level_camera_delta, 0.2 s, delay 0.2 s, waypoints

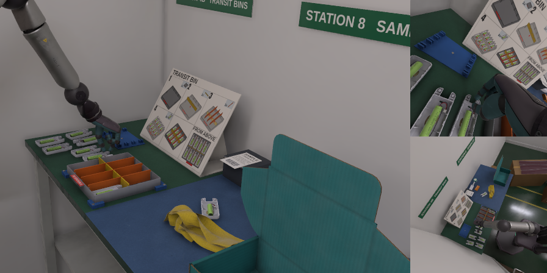R -313 615 1397, -6 100 -3, 85 7 52, 0, tips 15 35 124, 16 59 126, 7 43 74, -10 40 66, -21 39 60. Base. Camera 651, 2 37 93, 100 -5 0

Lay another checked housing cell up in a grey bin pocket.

R500511499500500500499t500500500i500500500m500500499r500500500l500500500 B500500500
